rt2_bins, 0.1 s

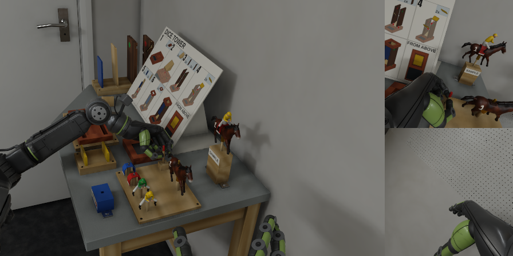R 414 26 309, 23 96 14, 90 -26 34, 96, tips 15 -12 123, 21 106 124, 4 106 125, -13 107 122, -28 104 102. L 405 543 48, 50 -60 -63, -75 -66 4, 0, tips 17 -35 106, 19 -53 108, 6 -43 71, -10 -40 63, -21 -39 57. Camera 291 -293 655, 18 84 -51, 98 -15 10

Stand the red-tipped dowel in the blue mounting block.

0 128 128 128 128 128 128 0 128 128 128 128 128 128 128 128 128 128 128 128 128 128 128 128 128 128 128 128 128 254 128 128 128 128 128 128 128 128 128 128 128 128 128 128 128
